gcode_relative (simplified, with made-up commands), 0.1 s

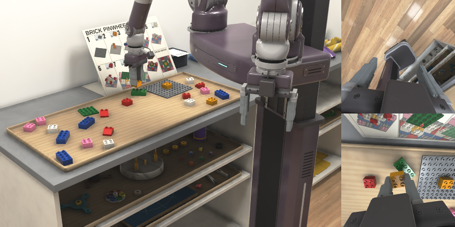R 164 -600 74, 1 -1 -100, -84 -54 -1, 31. L 188 336 281, 1 1 -100, 71 -71 0, 94. Base. Camera 803 1152 742, -38 -83 -40, -91 42 -1

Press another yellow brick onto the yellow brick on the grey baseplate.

T1 G91 G1 X-26.7 Y-3.7 Z-0.8 A0.5 B-0.2 C-2.3 S0.0
